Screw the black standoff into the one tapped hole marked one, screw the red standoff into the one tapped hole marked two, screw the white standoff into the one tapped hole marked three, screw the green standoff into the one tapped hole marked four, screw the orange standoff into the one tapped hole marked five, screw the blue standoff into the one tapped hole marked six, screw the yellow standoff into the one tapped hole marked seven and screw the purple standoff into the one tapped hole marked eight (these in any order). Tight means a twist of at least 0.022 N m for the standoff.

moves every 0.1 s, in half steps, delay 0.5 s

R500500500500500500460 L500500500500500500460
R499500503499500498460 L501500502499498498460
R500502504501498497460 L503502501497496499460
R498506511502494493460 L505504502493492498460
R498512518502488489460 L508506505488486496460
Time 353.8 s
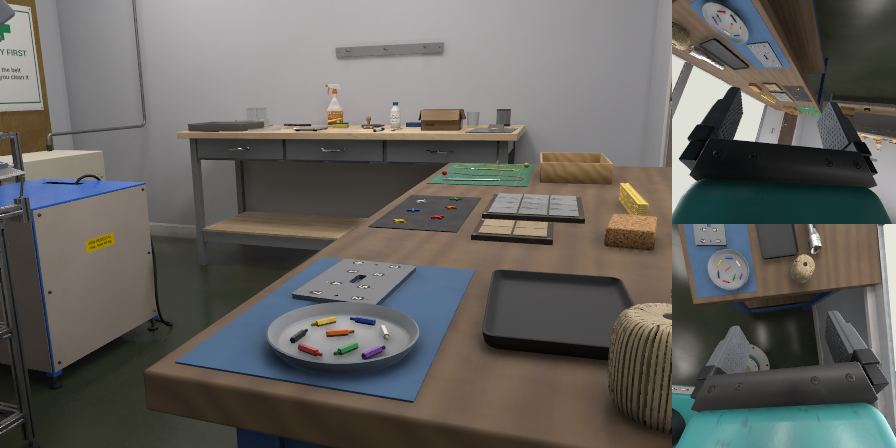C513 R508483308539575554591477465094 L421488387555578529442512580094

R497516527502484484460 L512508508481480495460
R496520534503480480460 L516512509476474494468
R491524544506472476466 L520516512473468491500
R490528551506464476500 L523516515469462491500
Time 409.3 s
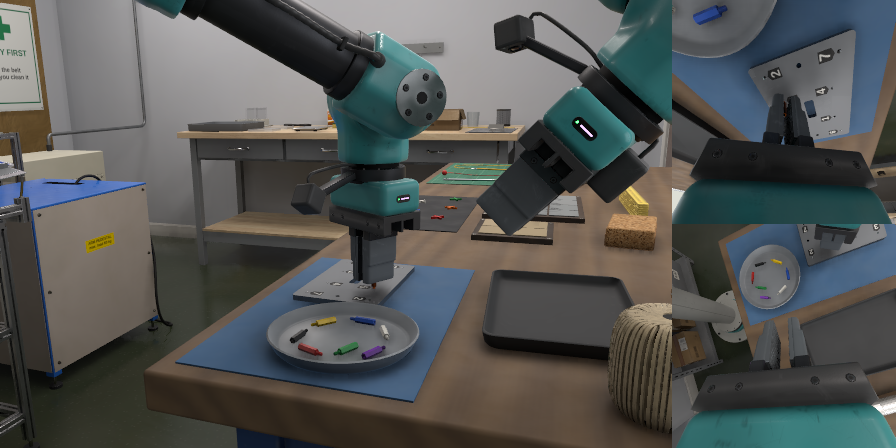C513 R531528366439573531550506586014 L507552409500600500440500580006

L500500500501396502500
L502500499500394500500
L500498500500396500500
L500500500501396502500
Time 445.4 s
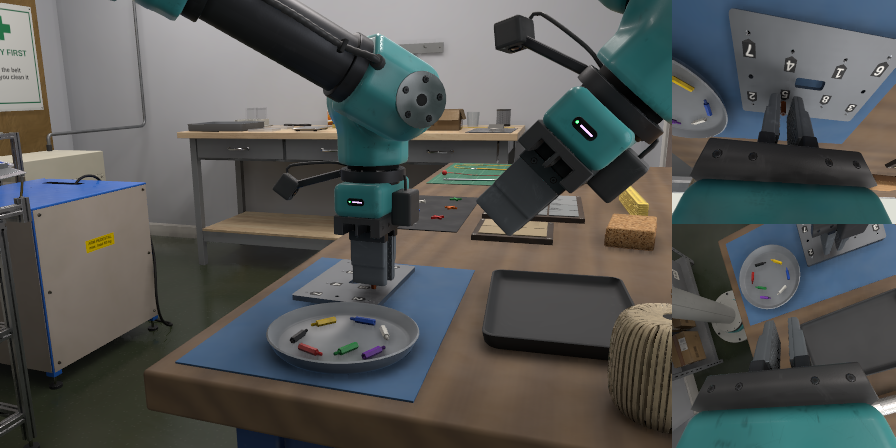C513 R531528366439573531550506586014 L507553409500600500539500592012

L500500500500500500497
hold
hold
hold
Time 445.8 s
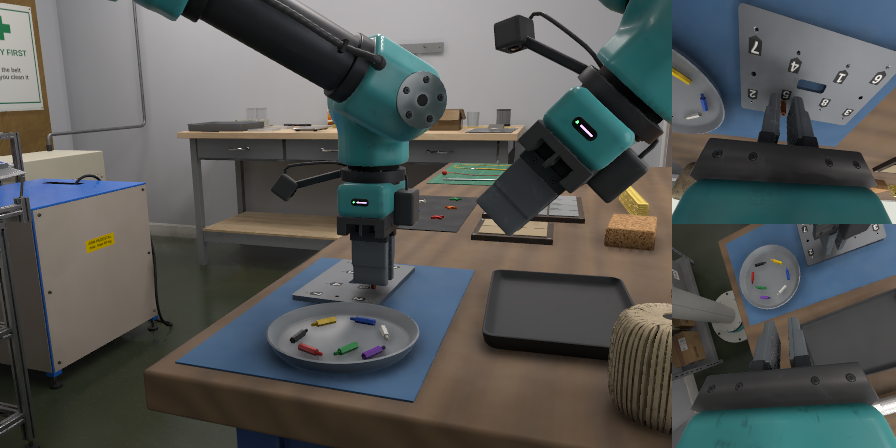C513 R531528366439573531550506586014 L507553409500600500534500594010

hold
L500500500500518500500
L500502500500538500500
L500502500500558500500
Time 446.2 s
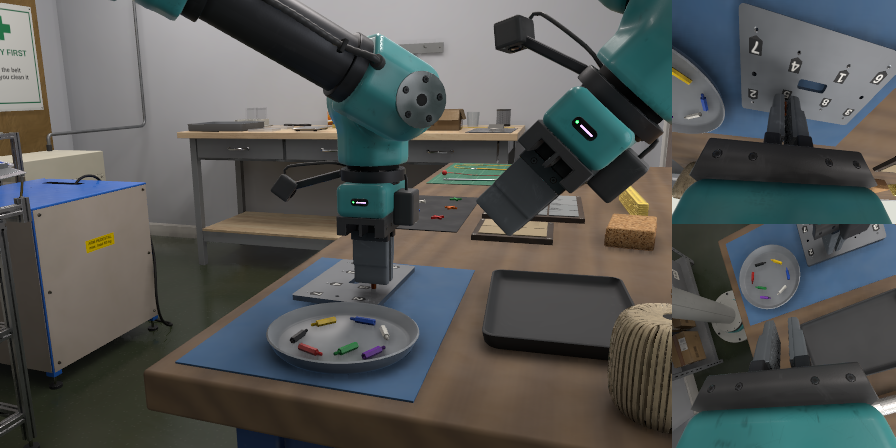C513 R531528366439573531550506586014 L507553409500600500534500594005

L500502500500574500500
L500502500500582500500
L500502500500578500500
L500502500500558500500
L500502500500540500500
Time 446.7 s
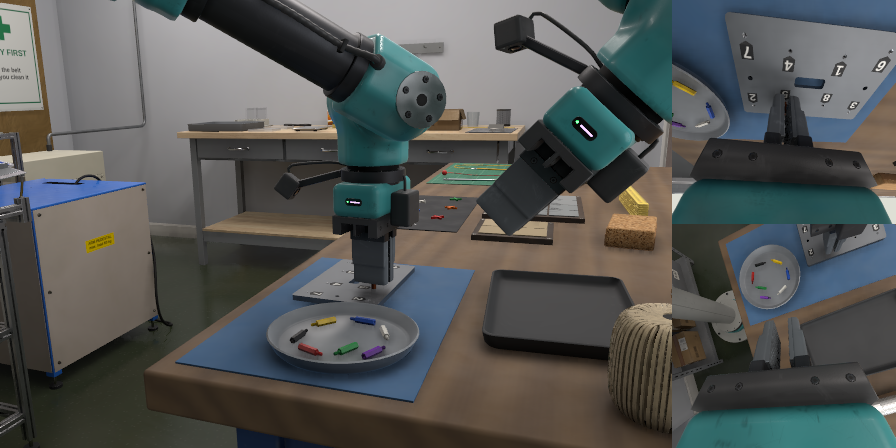C513 R531528366439573531550506586014 L507553409500600500547500589004

L500502500500530500500
L500502500500526500500
L500502500500526500500
L500502500500528500500
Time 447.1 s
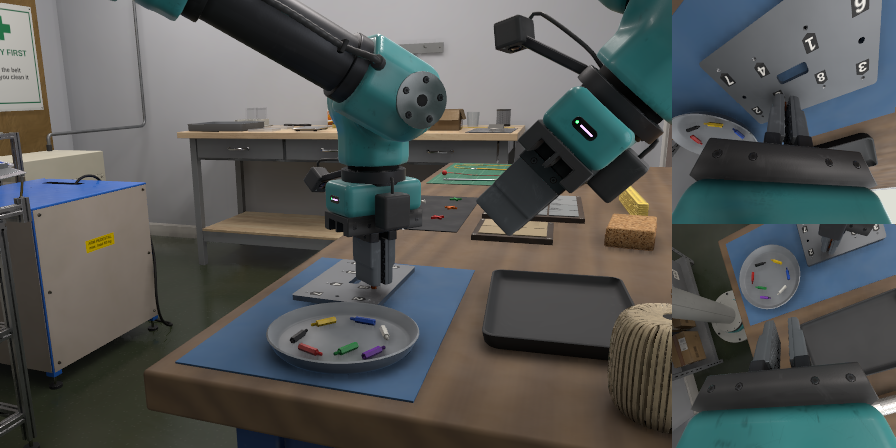C513 R531528366439573531550506586014 L507553409500600500587500549004

L500502500500532500500
L500502500500538500500
L501502502500540500500
L501502502500540500500
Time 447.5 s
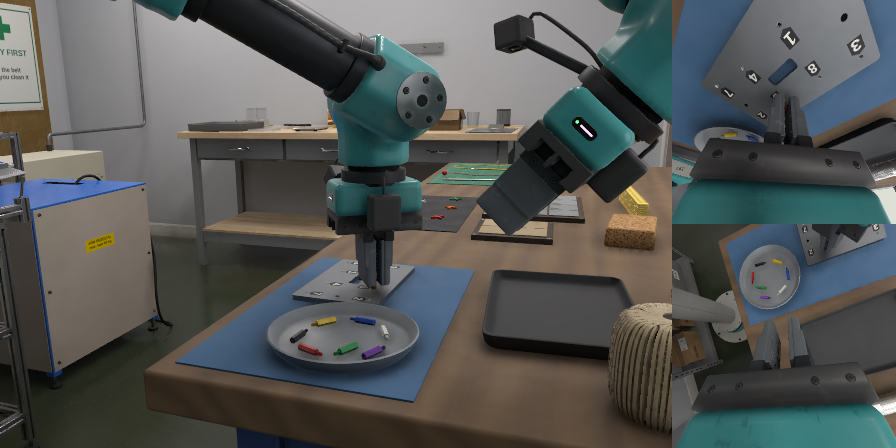C513 R531528366439573531550506586014 L507553409500600500598500522004

L500502500500540500500
L500502500500540500500
L500502500500540500500
L500502500500540500500
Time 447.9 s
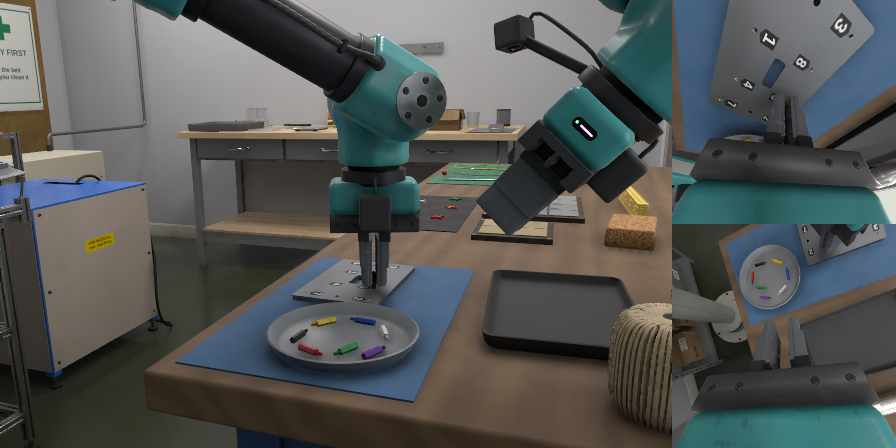C513 R531528366439573531550506586014 L507553409500600500600500499004

L500502500500540500500
L500502500500542500500
L500502500500542500500
L500502500500540500500
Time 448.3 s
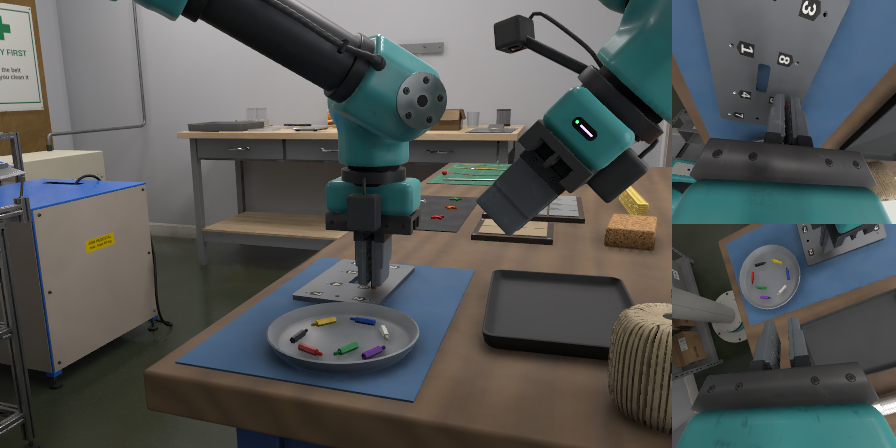C513 R531528366439573531550506586014 L507553409500600500594500465004

L500502500500540500500
L500502500498540501500
L500502500498542501500
L500502500500540500500
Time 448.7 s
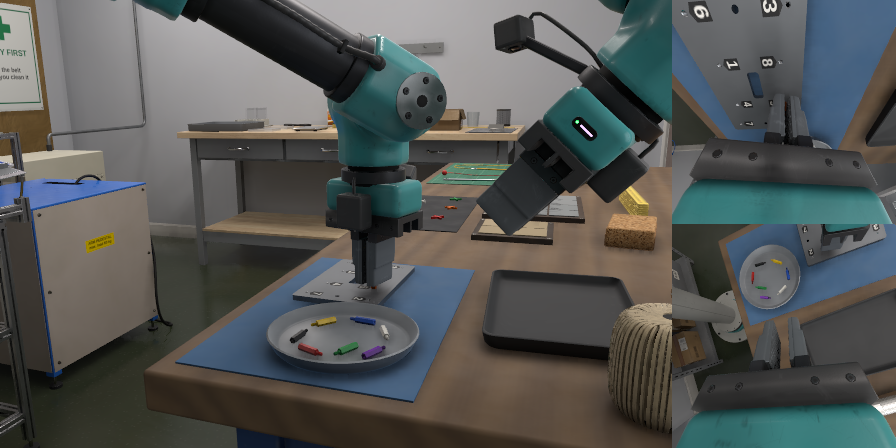C513 R531528366439573531550506586014 L507553409500600500578500437004

L500502500499540498500
L500502500499540498500
L500502500500542500500
L500502500500542500500
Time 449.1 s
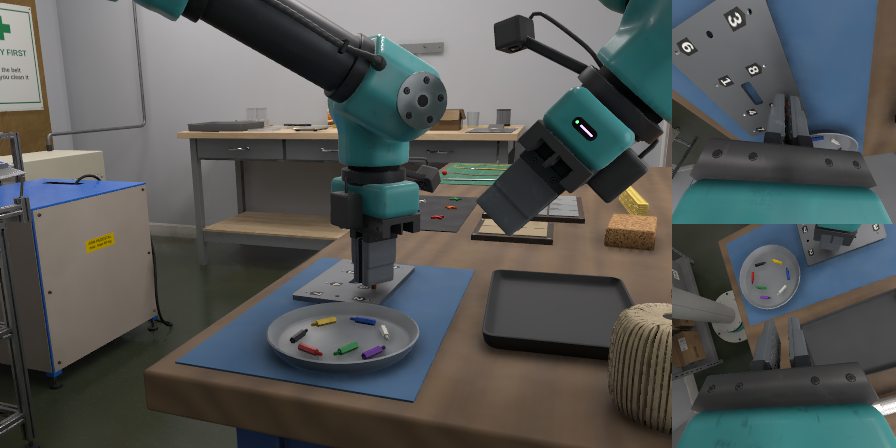C513 R531528366439573531550506586014 L507553409500600500555500416004

L500502500500540500500
L500502500500540500500
L500502500500540500500
L500502500500540500500
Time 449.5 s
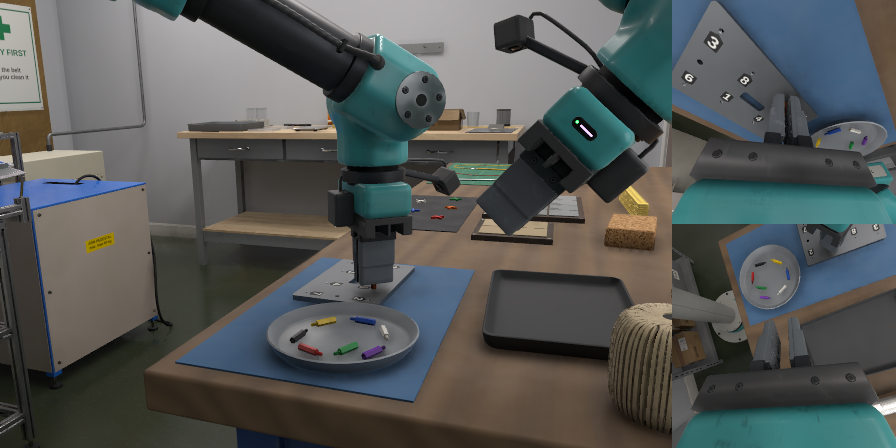C513 R531528366439573531550506586014 L507553409500600500531499405004

L500502500500530500500
L500500500500494500500
hold
hold
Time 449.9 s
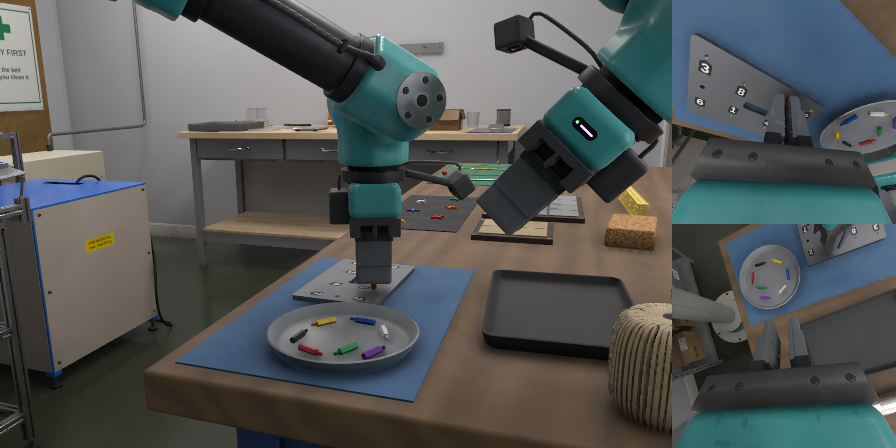C513 R531528366439573531550506586014 L507553409500600500496500400004

hold
hold
L500502500500508500500
L500502500500516500500
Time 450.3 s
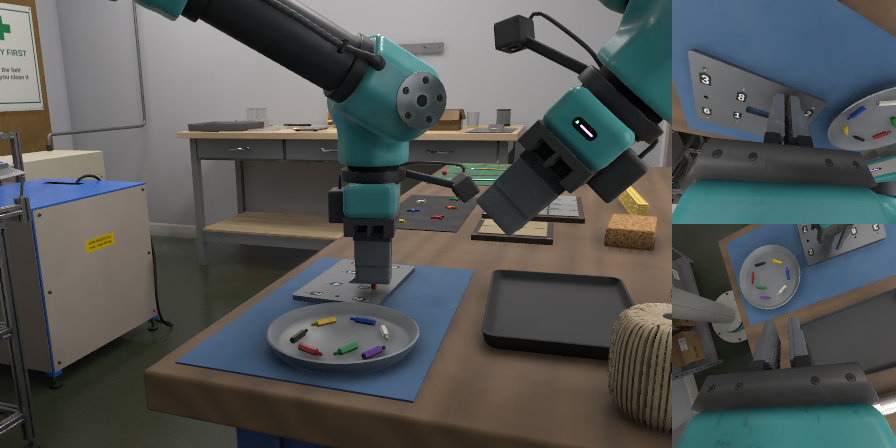C513 R531528366439573531550506586014 L507553409500600500486500401004

L500502500500520500500
L500502500500520500500
L500502500500512500500
hold
hold
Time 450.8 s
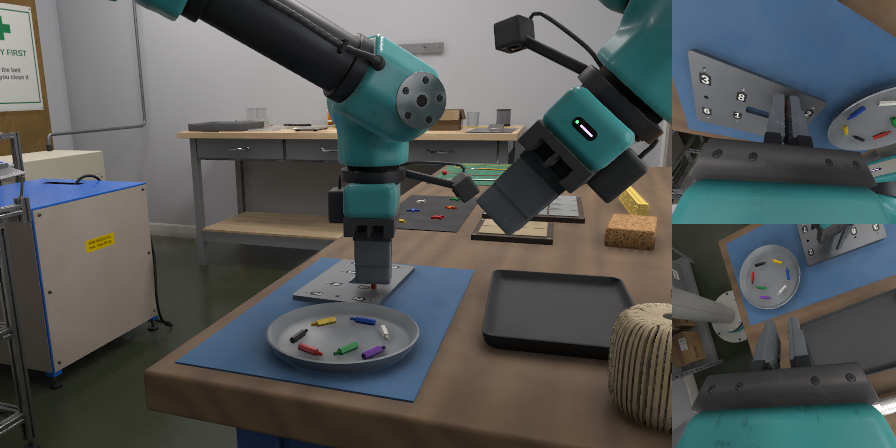C513 R531528366439573531550506586014 L507553409500600500483500402004

L500502500500510500500
L500502500500518500500
L500502500500522500500
L500502500500520500500
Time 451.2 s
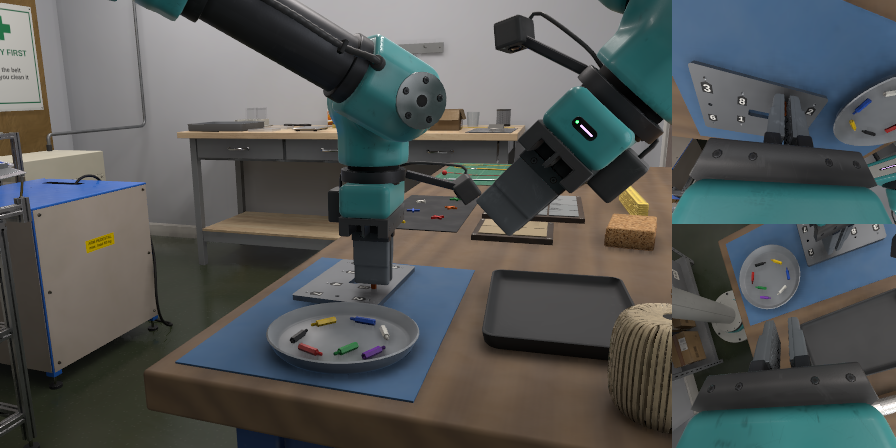C513 R531528366439573531550506586014 L507553409500600500472500404005

L500502500500512500500
hold
hold
L500502500500510500500
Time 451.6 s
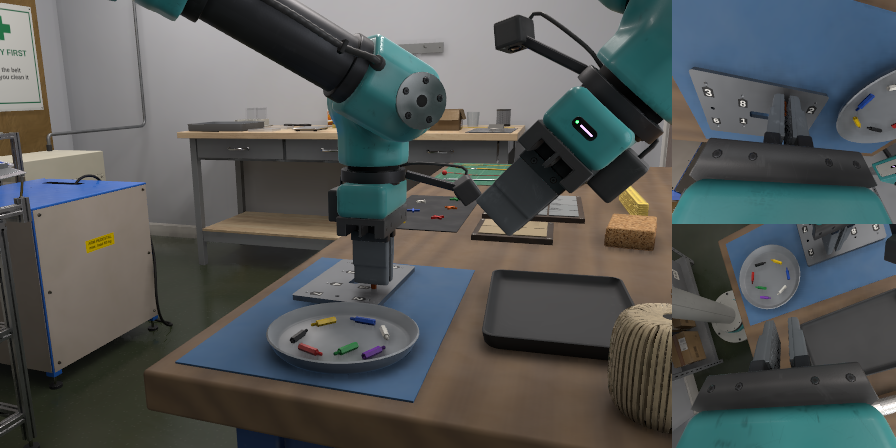C513 R531528366439573531550506586014 L507553409500600500464500407005

L500502500500518500500
L500502500500520500504
L500502500500520500500
hold
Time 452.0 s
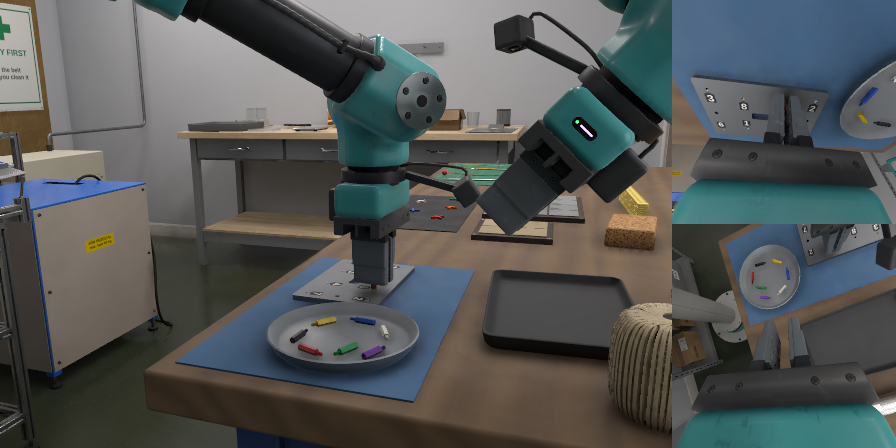C513 R531528366439573531550506586014 L507553409500600500457500410005

L500502500500504500500
hold
hold
hold
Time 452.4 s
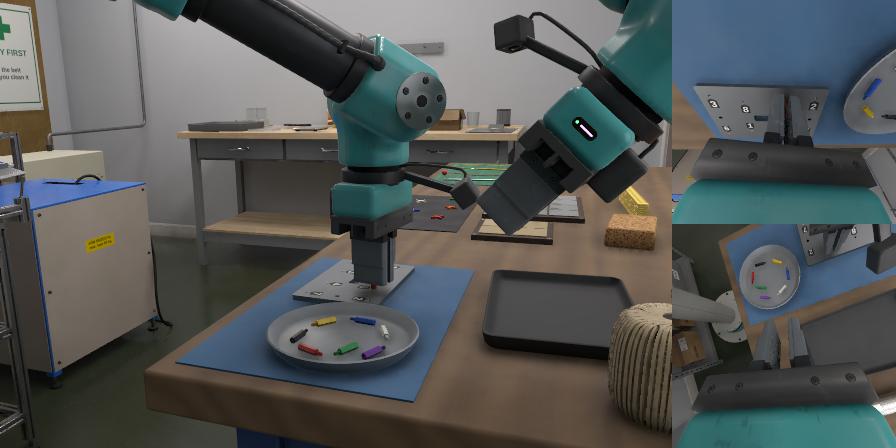C513 R531528366439573531550506586014 L507553409500600500448500414005

hold
L500502500500508500500
L500502500500518500500
L500502500500520500500
L500502500500518500500
L500502500500512500500
